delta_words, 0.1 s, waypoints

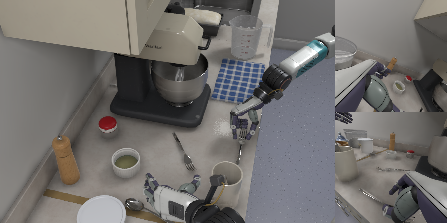R 231 956 924, -3 84 -54, -100 0 6, 11, tips 15 26 122, 16 69 123, 6 36 87, -9 31 79, -19 32 71. L -1 754 590, 5 43 90, 100 -3 -4, 93, tips 15 10 122, 21 -103 119, 4 -105 123, -13 -106 119, -28 -102 98. Camera 1003, -1 67 74, 100 2 0

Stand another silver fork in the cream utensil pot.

R right 1 down 3 near 1 open 2t500501500i499502500m500500499r500500498l500500500 L right 0
